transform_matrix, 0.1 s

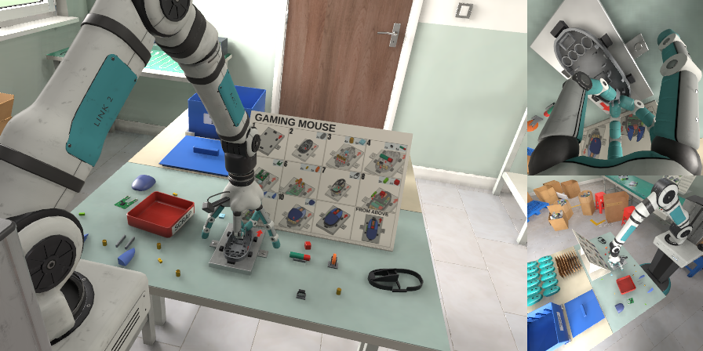R 547 -157 26, 1 -7 -100, 100 2 0, 8, tips 0 -12 132, 89 -29 145, 7 10 132, -7 10 133, -89 -29 145. Base. Camera -242 -345 659, 85 16 -50, 22 -97 7
matrix: -0.017 1.000 0.005 0.547 0.998 0.018 -0.066 -0.157 -0.066 0.004 -0.998 0.026; gripper: 0.008; thumb: 0.000 -0.012 0.132; index: 0.089 -0.029 0.145; middle: 0.007 0.010 0.132; ring: -0.007 0.010 0.133; little: -0.089 -0.029 0.145
base: 0.000 0.000 0.000

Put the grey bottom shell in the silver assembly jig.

matrix: -0.017 1.000 0.005 0.546 0.998 0.017 -0.065 -0.157 -0.066 0.004 -0.998 0.020; gripper: 0.000; thumb: 0.000 -0.006 0.128; index: 0.090 -0.029 0.145; middle: 0.003 0.005 0.128; ring: -0.004 0.005 0.129; little: -0.090 -0.029 0.145
